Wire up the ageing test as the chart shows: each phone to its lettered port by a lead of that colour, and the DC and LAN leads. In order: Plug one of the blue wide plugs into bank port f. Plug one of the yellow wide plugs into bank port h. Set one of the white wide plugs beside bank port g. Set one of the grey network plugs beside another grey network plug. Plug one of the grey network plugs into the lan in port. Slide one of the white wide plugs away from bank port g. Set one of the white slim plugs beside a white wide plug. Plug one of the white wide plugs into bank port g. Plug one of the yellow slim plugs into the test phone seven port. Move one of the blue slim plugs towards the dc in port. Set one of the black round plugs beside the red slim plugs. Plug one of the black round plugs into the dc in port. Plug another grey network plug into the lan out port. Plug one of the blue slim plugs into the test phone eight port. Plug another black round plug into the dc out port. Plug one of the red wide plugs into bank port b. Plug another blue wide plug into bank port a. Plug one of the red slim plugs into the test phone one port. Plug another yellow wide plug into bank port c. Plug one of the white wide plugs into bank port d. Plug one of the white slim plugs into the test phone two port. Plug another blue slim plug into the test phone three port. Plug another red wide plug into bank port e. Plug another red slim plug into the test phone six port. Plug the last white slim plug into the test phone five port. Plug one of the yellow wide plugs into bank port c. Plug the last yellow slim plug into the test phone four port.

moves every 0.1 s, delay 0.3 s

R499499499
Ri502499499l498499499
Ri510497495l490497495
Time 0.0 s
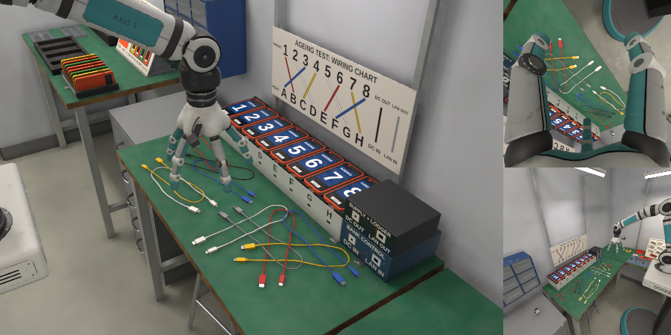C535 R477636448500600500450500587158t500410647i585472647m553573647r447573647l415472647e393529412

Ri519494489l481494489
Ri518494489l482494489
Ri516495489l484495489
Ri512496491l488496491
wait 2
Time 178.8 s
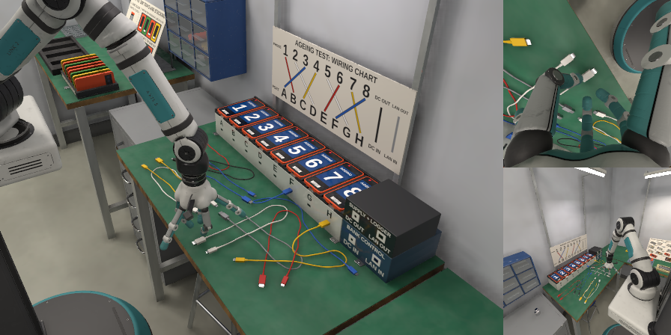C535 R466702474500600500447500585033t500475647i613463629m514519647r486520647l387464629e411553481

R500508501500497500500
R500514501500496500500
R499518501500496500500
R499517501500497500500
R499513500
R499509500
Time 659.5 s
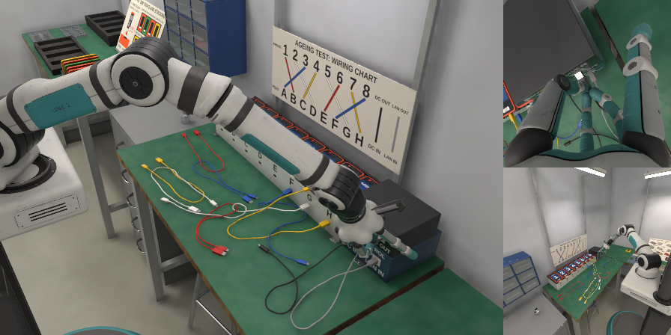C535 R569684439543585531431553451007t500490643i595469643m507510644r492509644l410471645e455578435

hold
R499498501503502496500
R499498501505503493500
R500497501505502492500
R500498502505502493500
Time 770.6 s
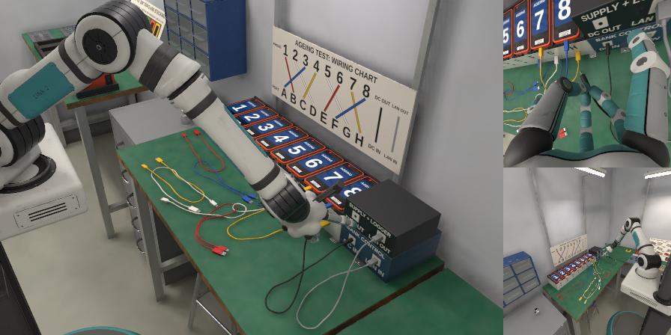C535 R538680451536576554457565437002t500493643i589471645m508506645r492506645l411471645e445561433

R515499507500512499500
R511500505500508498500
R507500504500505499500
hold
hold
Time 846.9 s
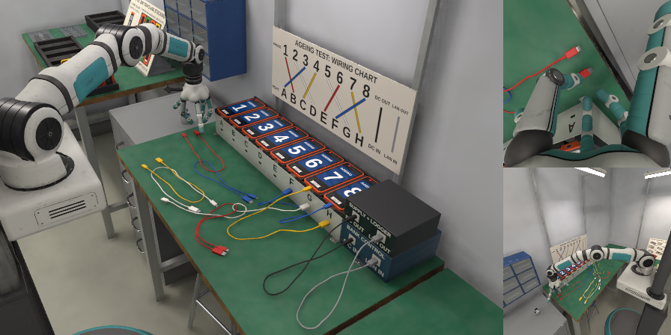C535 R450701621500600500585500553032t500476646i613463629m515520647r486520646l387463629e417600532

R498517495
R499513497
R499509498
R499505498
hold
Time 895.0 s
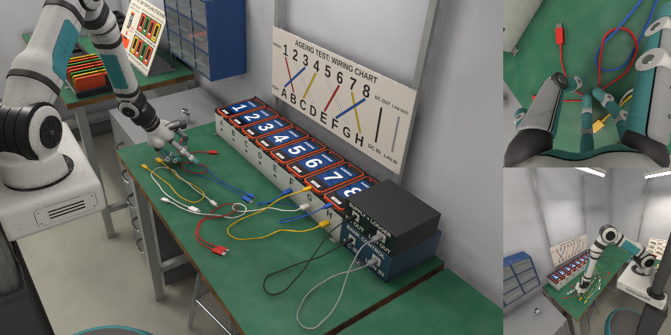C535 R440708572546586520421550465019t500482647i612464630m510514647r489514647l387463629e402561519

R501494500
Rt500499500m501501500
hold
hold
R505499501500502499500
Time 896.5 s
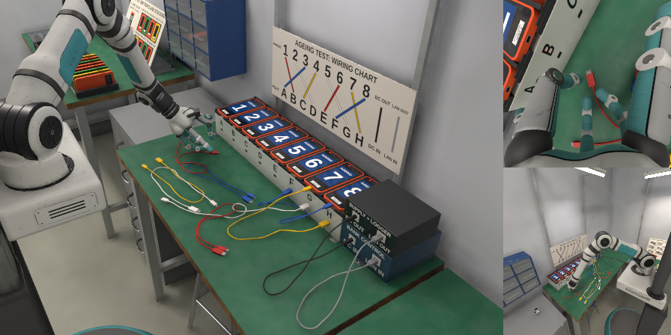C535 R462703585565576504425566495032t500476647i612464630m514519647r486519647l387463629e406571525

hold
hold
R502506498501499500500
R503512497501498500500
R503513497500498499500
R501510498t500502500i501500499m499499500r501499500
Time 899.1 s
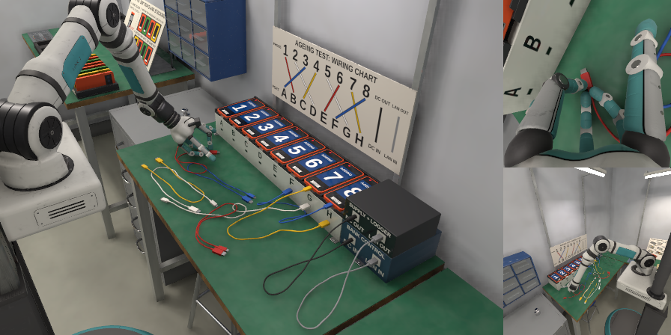C535 R462712585567574504426567496008t500487644i599468641m508508643r492508643l409470644e406579529

hold
hold
hold
hold
hold
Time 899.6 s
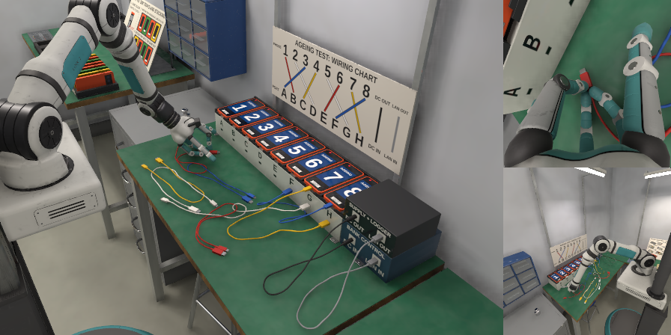C535 R462712585567574504426567495005t500490643i595469643m508507643r493507643l411471645e406579529

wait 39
R500500499
R500498499
R500495499
R500491499
R500488498m498500500
R500487498
R500488498
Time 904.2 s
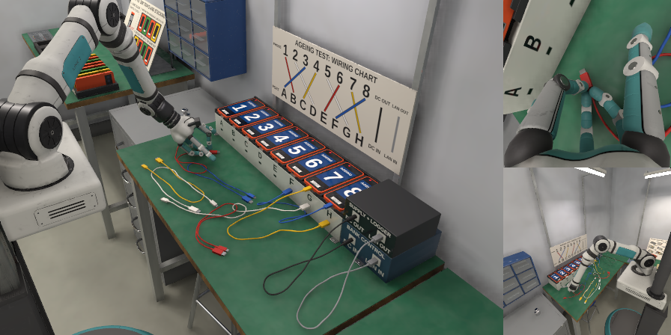C535 R462711585567574504426567495006t500490643i595469643m508508643r493508643l411471645e406579529

R500492499
hold
hold
hold
hold
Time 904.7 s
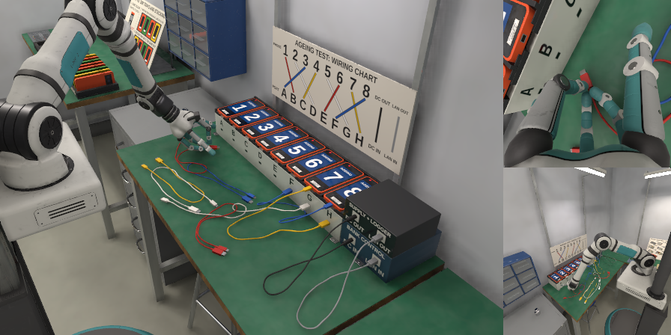C535 R462706585567574504426567496006t500490643i595469643m508509644r493508644l411471645e406574527

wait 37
R501498499500497500500
R503497498500494499500
R506496497501489498500
R508495497501485497500
R509495497501483496500
R510496497501483496500
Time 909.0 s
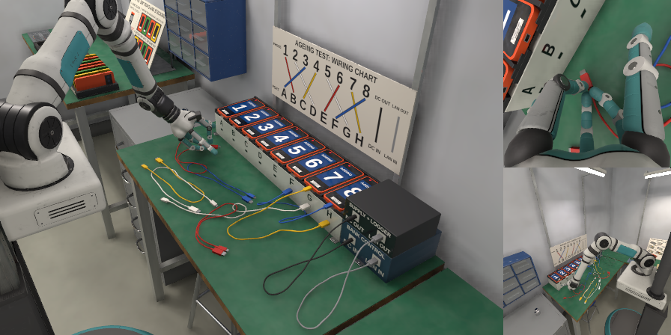C535 R463706585567573508427568491006t500490643i595469643m508509644r493508644l411471645e406574526

R511496498502483497500
R512496499502484498500
R512498499501486498500
R512499499501487498500
R509499499501490499500
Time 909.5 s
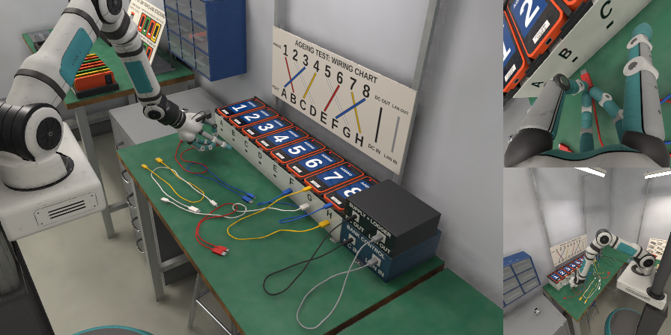C535 R468704585566569531437572471006t500490643i595469643m508509644r493508644l411471645e411570522

R506498499501493499500
hold
R500499499
hold
hold
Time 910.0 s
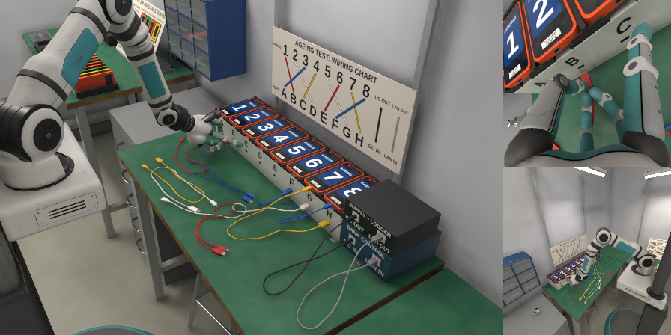C535 R473703585560567543446574461006t500490643i595469643m508509644r493508644l411471645e417569519

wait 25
R502497499501499499500
R503497500502498497500
R503498501
R502500501
R502501500
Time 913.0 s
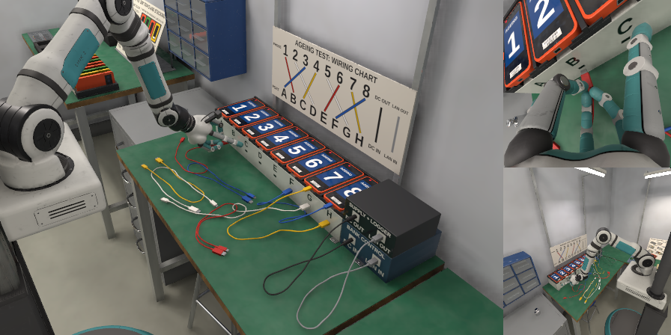C535 R474703585561566544446575461006t500490643i595469643m508509644r493508644l411471645e418569519

R501502500
R502501500
hold
R501498500
hold
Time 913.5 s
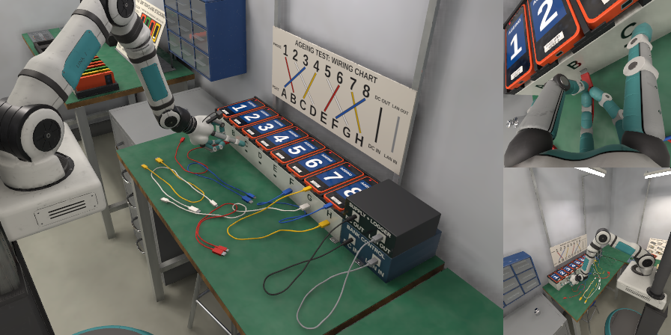C535 R475704586561565545448576461006t500490643i595469643m508509644r493508644l411471645e419570520

hold
Rr502499499
hold
hold
hold
hold
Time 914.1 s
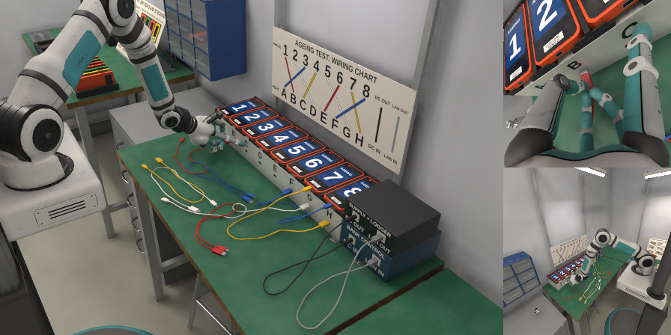C535 R475704586561565545448576461007t500490643i595469643m508510644r493509644l411471645e419571520

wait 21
R499499498
R497499497
R496499497
R497500498
hold
R498501499
R499500500
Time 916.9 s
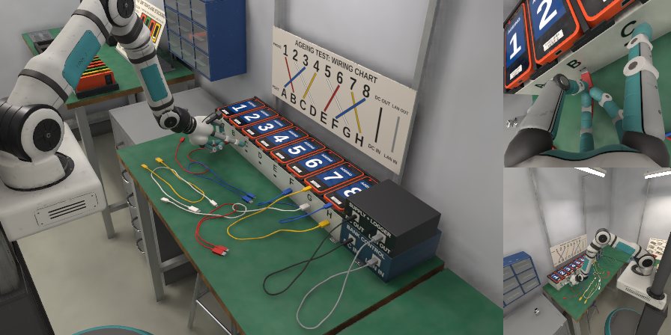C535 R474704586561564546448576461006t500490643i596469643m508509644r493508644l411471645e418570520

R501499500
R502499500
R502499500
R502499501
R502499501
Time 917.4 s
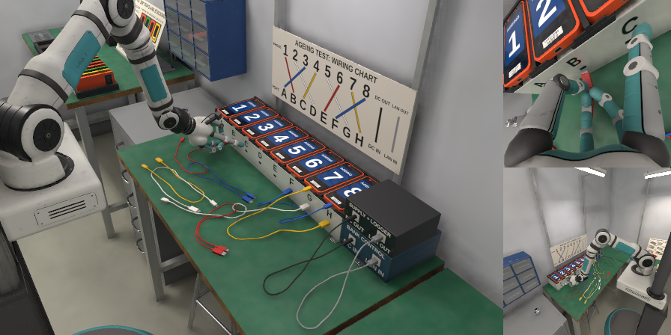C535 R474705586561564545448576461006t500490643i596469643m508509644r493508644l411471645e418571520

hold
R501498499
hold
hold
hold
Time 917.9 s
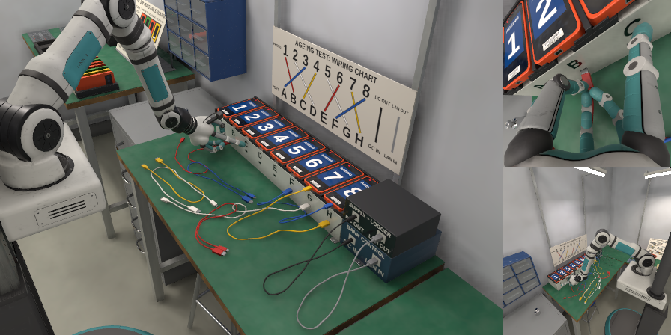C535 R475705587561565545448576461007t500490643i596469643m508509644r493509644l411471645e419571520

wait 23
R500499499499500499500
R500499500498500498500
R500499500496500497500
R500499500496500497500
R500499500497500498500
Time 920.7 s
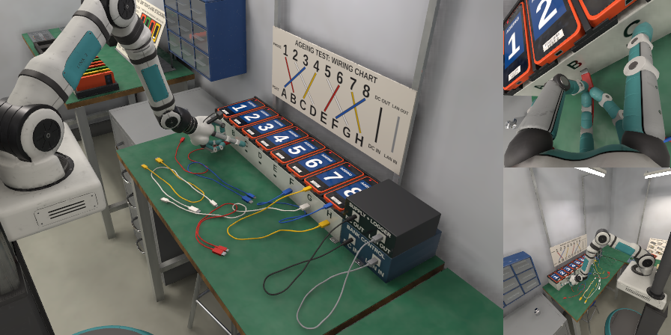C535 R475705587562565545449576461007t500490643i596469643m508510644r493509644l411471645e419571520

R501499500498500498500
hold
R502498500
Rt500499501i505498497m500499499r501501500l498499499
Ri506498496l495498497
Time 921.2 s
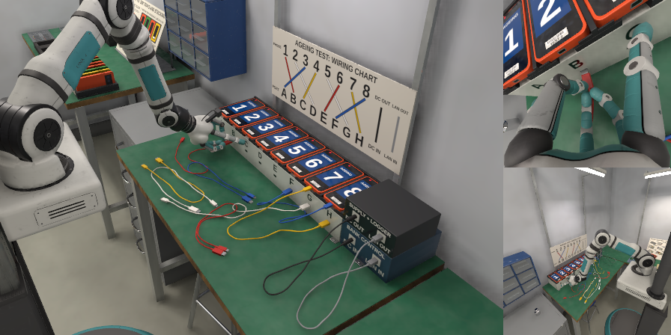C535 R475705587564565541452576456007t500490643i596469643m507510644r492509644l411471645e417572521

Rt500499501i506498495m499498499l494498497
Ri504499497l494498497
Ri503499498
Rl497499498
Ri504499497r501500500
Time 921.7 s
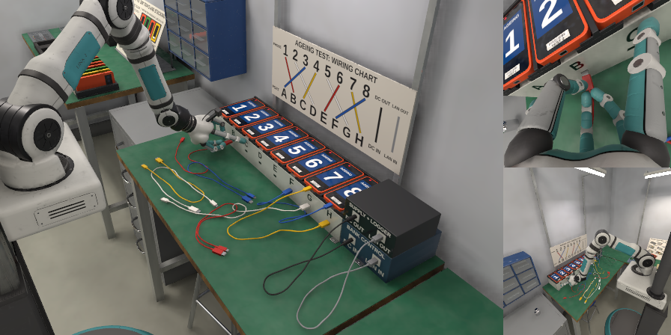C535 R476704588565564541452576456009t500489644i601467639m508512645r492509644l407470643e417572521

hold
hold
hold
hold
hold
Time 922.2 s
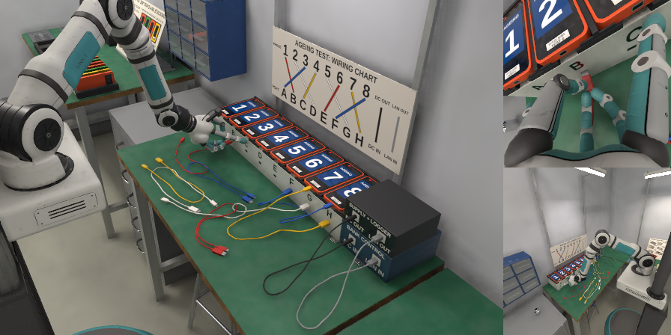C535 R476704588565564541452576456009t500488644i604466637m508512645r492509644l402468640e417572521

Ri499500500
hold
Ri498500501
Ri496501503
Ri495502503
Ri497501502
Ri498501501
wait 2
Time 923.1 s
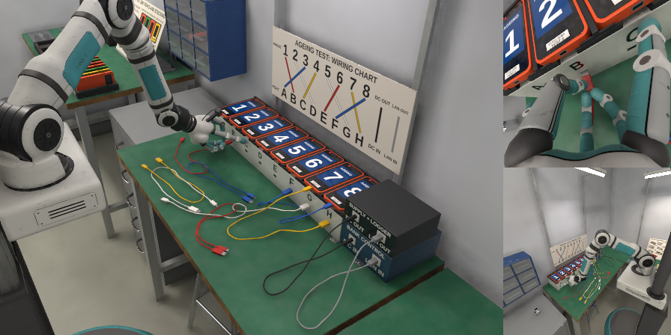C535 R476704588565564541452576456009t500488644i598468640m508512645r492509644l402468640e417572521

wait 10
R501498499501500500500
R501498499502501499500
R501497499503502498500
R500497498503502498500t500501500i499500500m499498499r501500500
R500497498503502498500t500502499i497501502m499498499r502499499l503501502
R500497498504502498500t500498503i515495489m501501503r499502503l485495489
R501497498504502499500t500500503m500500503r500500503
R501497498503502499500m499499501r501500502
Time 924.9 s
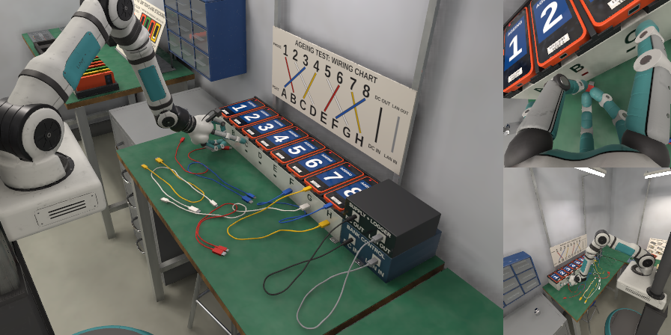C535 R476704588567562542452578460008t500489644i598468640m507510644r493509644l402468640e417572522

R500498498502502499500t500504500m497496500r503497500
Rt500505500m496495500r504496500
Rt500505500r504496500
Rt500505500m495494501r505494501
Rt500503498m495496497r504496497
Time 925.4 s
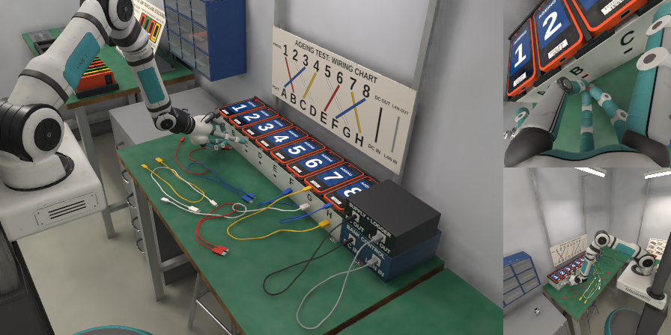C535 R477703587570558542453581466007t500490647i612464630m507509647r493509647l388463630e417573522

Rt500507496i498501502m492492495r507493495l502501502
Ri493502506m493493496r507494496l507502506
Rt500504498m494495498r506496498
R498498499t500504498
R496498498500501502500
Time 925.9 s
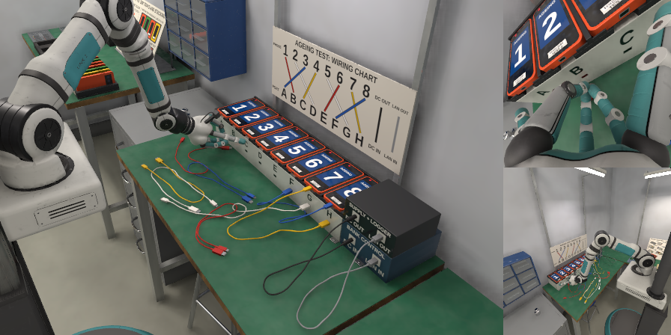C535 R477703587570558542453582466000t500494647i612464630m506505649r494505648l388463630e417573522

R492497497499502504500t500502498i501500499m496498497r504498497l499500499
R489496496499503505500t500501499i505499496m498500497r503499497l495499496
R486496496498504506500t500497499i507498494m502506499r499504497l493498494
R485497496497504508500t500499500m499502498r501502498
R483499495496505510500t500496500i503499497m500503498r499504499
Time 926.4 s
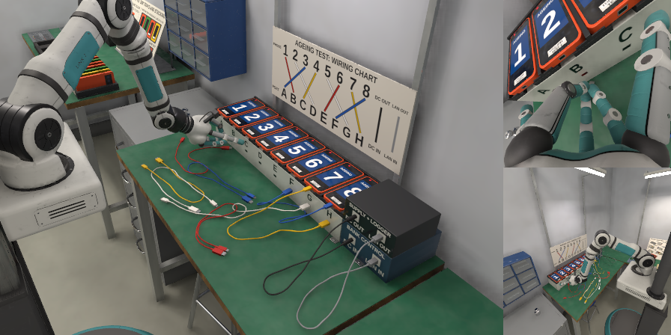C535 R475703587569560541450580467000t500493647i606466635m506505650r494505649l394465635e416572522

R481501493495505512500t500499500m498500498r501501499
R479502493494505513500t500496500m501503499r499504500
R479502493494505513500t500498500i502499498m500501500r501502500
R483501495495504511500t500495500m502504500r498504500
R489501496496502507500t500496500i502499498m502504500r498503500
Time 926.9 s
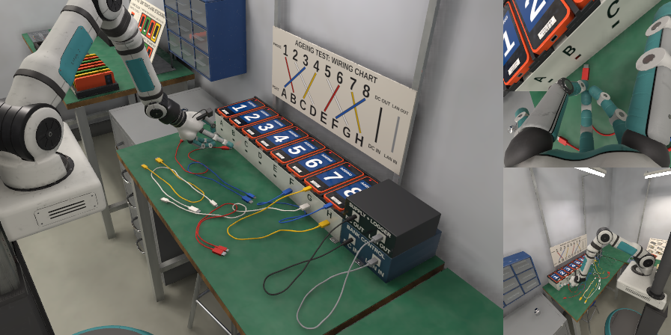C535 R466703584561573532435569467005t500490647i612464630m507508647r493508647l388464630e411566520

R494501497498501503500r498503500
hold
hold
hold
R496503497500500502500
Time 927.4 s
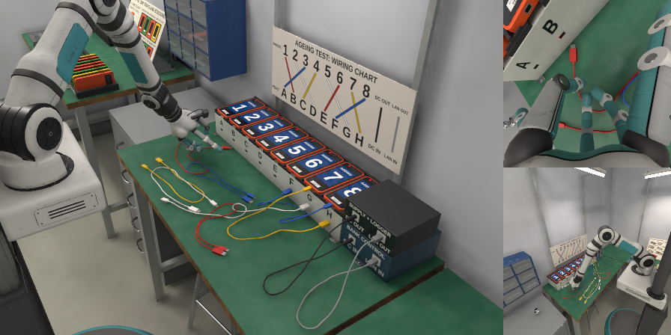C535 R458704582550584522424555466015t500485646i613463629m509512647r491512646l387464630e410564519

R492508497499500503500
R491512496498500503500
R490512496499500503500
R489509493
R487504490500500501500
R483501487
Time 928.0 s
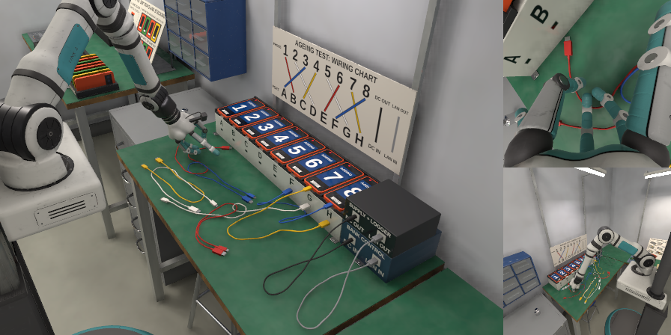C535 R455708581547586521422552465016t500484647i613463629m510513647r490513647l387464630e409565520

R480499485
R479499483
R479499482
R481499484
R485499487t500498500m501501500r499502500
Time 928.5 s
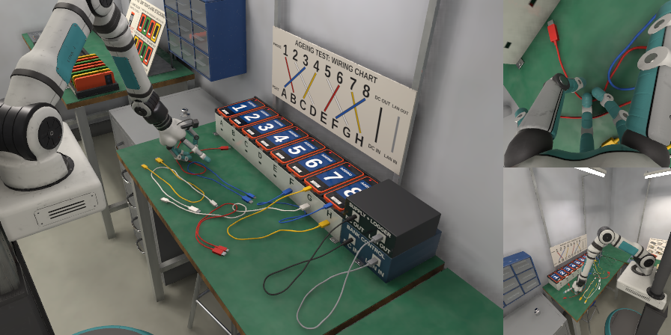C535 R448711577546587520421550465016t500484647i613463629m510513647r490513647l387464630e406564520

R492496493
R499491498
R504487501t500497500m502503500r498503500
R505487502t500498500m501502500r499501500
R504488502t500496500m502503500r498503500
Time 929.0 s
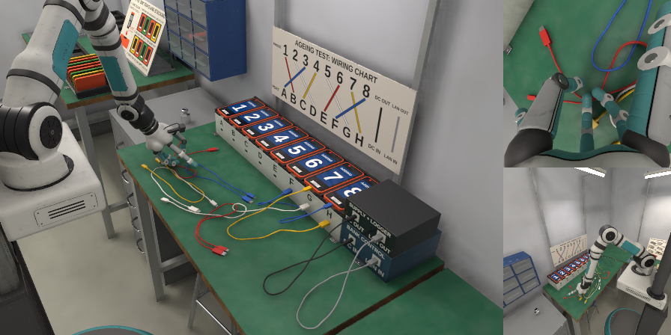C535 R439710570546587520421550465018t500483646i613463629m510513647r490514646l387464630e402561519

R502490501
hold
R500498499m501501500
hold
hold
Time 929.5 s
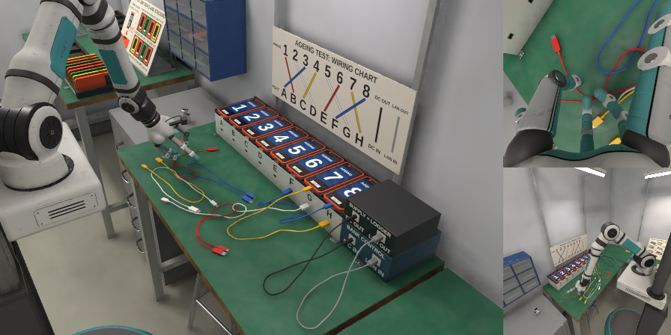C535 R441704571546587520421550465026t500479646i613463629m512517647r488517646l387464630e402557516

hold
R504499502500501499500
R509499506501503498500t500499500m501501500r499501500
R516499512501505496500
R522499516502507495500t500499500m501501500r499501500
R526498520502509494500t500499500
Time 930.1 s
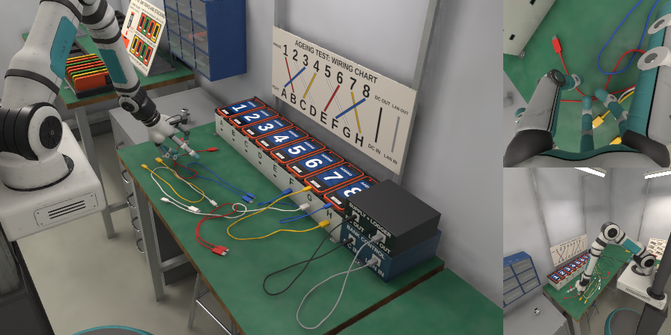C535 R441704572546586520421550466028t500478646i613463629m513518647r487518646l387464630e402558516

R528498521502509494500t500499500m501501500r499501500
R527499521502509493500t500499500
R525499519502508493500m500501500
R518498514502506495500
R511498508502504497500
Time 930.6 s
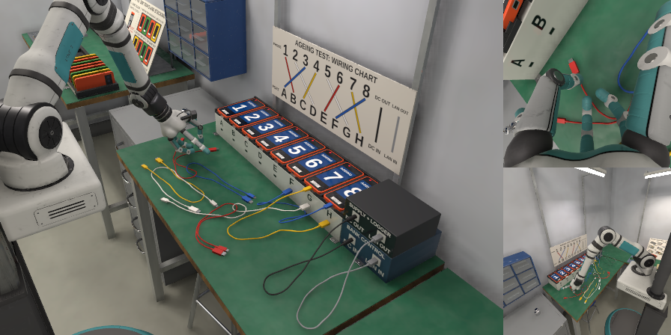C535 R454704581556582515422558478031t500477646i613463629m514519647r486519646l387464630e405565521

R505498503
hold
hold
hold
R502505499500499500500
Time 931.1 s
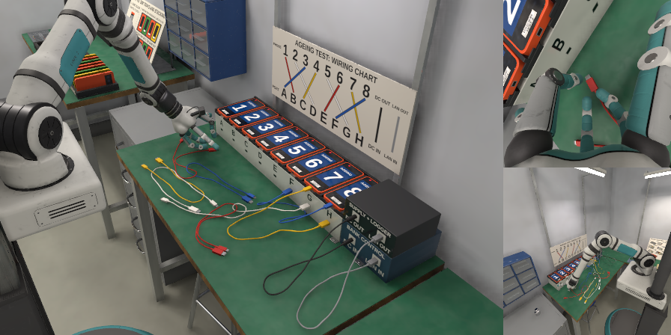C535 R463703588563577511424564487032t500476646i613463629m514520647r486519646l387464630e407571525

R504512499500498500500
R504513499500498500500
R501510499t500501500m499498500r501499500
R499506499t500502499i499500500m499498499r501499499
R499503499t500505498i497501503m497496498r503496498l502501502
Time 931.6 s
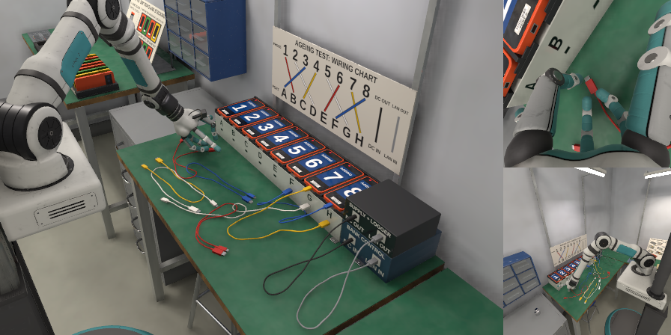C535 R464707588563577512425564485032t500476646i613463629m514520647r486519646l387464630e408573525

R499501499t500502500i500500499m498498500r501498500l500500499
Rt500499500i501500499m499500500r500500501l500500499
R498500498t500502499i499501501m498498499r501499499l501500501
R498501498t500504499i497501503m498497499r502498499l505501504
Rt500506498i495502504m497496498r503497498l506502505
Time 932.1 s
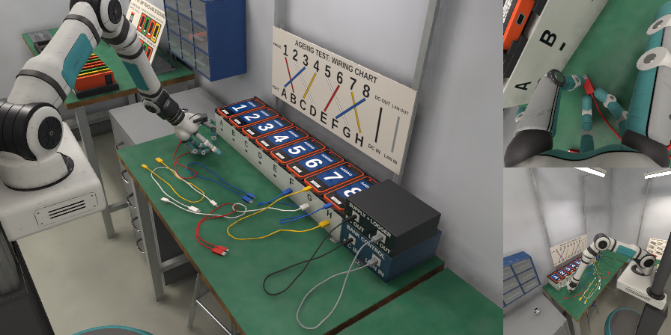C535 R464710588563577513425564485025t500479646i612464630m512516646r488517646l389464631e409576527

R499501499t500502500i494502505m499499500r501499500l506502505
R498501499t500503499i494502504m499498499r502498499l506502505
R498501498t500501500i494502504m500499500r500500501l506502504
R498502498t500502499m499499499r501499500l506502504
R498502498t500500501i494502504m500500501r500501501l506502504
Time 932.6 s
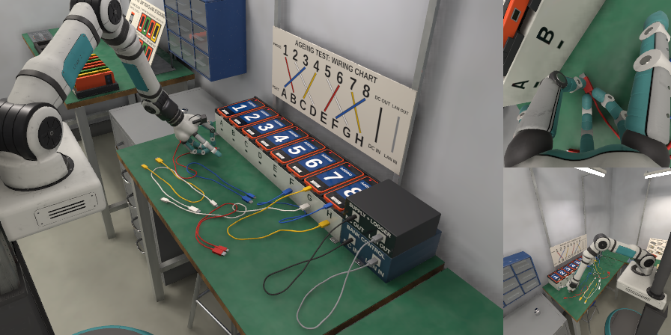C535 R463711588563577513425564485017t500483644i604466637m510513644r490513644l394466635e408577527

R498502498t500502499i494502504m499500500r501500500l507502504
Rm499500500r502501500l507502504
Rt500502499m498500500l507502504
Rt500499501m500502502r500503502l505502503
Rt500501500m499501501r501502501
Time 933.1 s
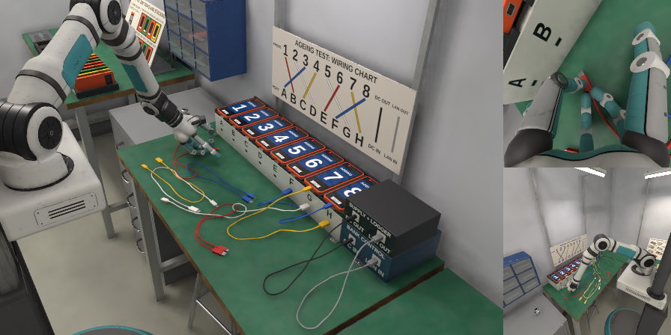C535 R462711588563577513425564485012t500485644i596469642m509510643r490510643l403468641e408577527

hold
R499501499t500502499m499501500r502501500
Rl501500500
Rt500501500
Rm499501501r501502501
R500500498
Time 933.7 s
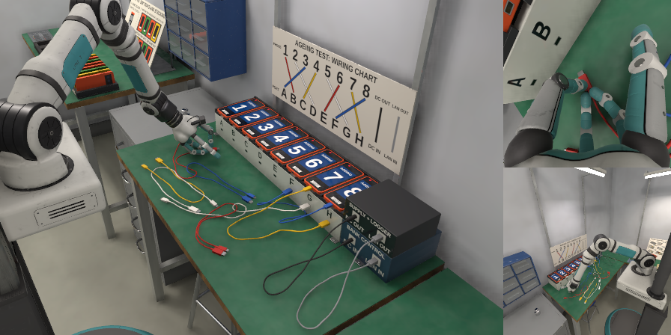C535 R462712588563577513425564485008t500488643i594470643m508508643r491508643l410471645e408577527

Rt500501500
Rm498501500r502501501
hold
Rt500501500
Rm498500500r502501500
hold
Rt500501500
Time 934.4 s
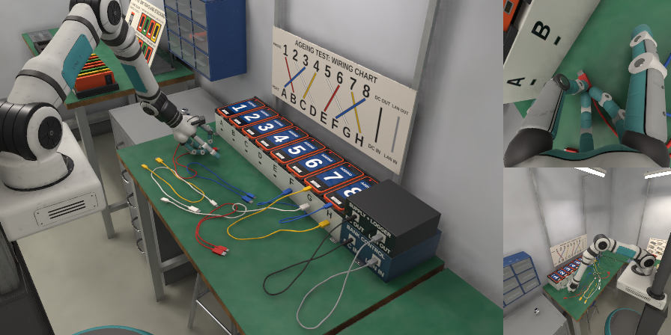C535 R462712588563577513425564485006t500489643i594470643m508508643r492508643l411471645e408577527

Rr502501500
Rm498500500
hold
Rt500501500
hold
Rm498500500r503500500
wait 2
Rt500501500m497500500
hold
Rr503500500
Rm497499499
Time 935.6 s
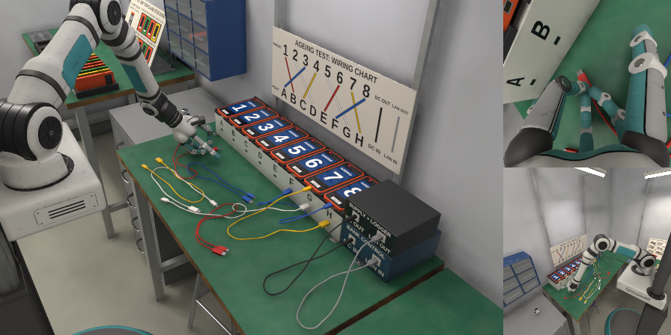C535 R462712588563577513425564485003t500491643i594470643m507506644r492507643l411471645e408577527

Rt500501499
hold
Rr503500499
Rt500501500
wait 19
R500499499
R500496499
R500493499
R500491499
